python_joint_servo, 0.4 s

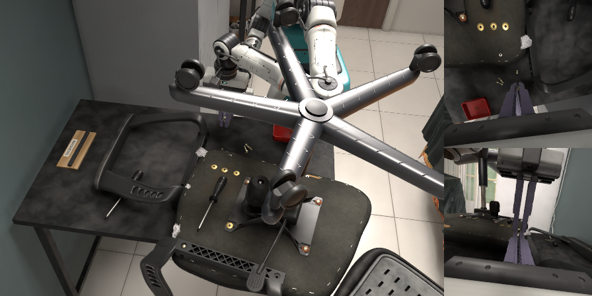R joints 20 -10 -74 73 -33 3 -131, 321 365 848, 26 97 0, 97 -26 0, 4. L joints 8 80 -8 128 83 -96 114, 322 370 877, 0 -1 -100, 96 -27 1, 11. Torso joints 333. Base. Camera 383 1456 1845, -4 -70 -72, -100 3 2
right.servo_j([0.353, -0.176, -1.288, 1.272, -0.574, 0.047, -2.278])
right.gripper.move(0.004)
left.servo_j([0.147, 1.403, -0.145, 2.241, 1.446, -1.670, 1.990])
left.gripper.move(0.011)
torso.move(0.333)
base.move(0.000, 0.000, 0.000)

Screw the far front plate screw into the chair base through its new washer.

right.gripper.move(0.018)
left.servo_j([0.156, 1.404, -0.143, 2.242, 1.453, -1.677, 1.992])
left.gripper.move(0.006)
